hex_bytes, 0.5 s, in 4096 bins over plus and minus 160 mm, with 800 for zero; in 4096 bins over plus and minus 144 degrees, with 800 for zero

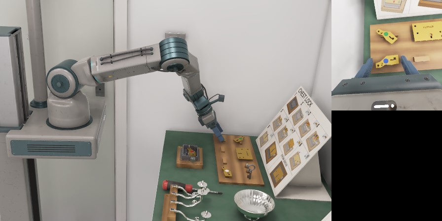R 266 743 1523, 57 82 -4, -5 -1 -100, 74. Base. Camera 779, 2 39 92, 100 -4 0

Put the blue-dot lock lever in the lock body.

7F4804812800800800BCF800800800
